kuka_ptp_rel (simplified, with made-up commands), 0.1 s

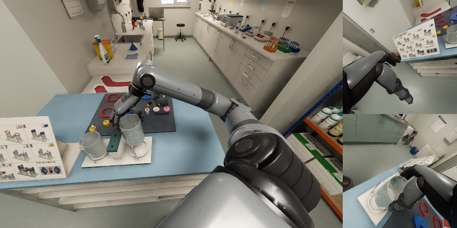R joints 33 57 -20 126 89 -81 -18, 484 -123 237, 0 0 -100, 23 97 0, 82, tips 18 -1 124, 28 97 125, 6 98 125, -14 43 56. L joints -25 71 66 128 90 -97 16, 370 481 398, 0 0 -100, -100 0 0, 96, tips 17 13 122, 29 -106 123, 6 -107 125, -18 -107 121. Torso joints 726. Base. Head -38 45. Camera 114 -50 624, 56 -44 -71, -62 -79 0

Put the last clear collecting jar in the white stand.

R: PTP_REL {A1 -1.47, A2 -0.60, A3 -1.46, A4 -0.72, A5 -1.13, A6 1.28, A7 -2.22}
R: GRIP(66.9)
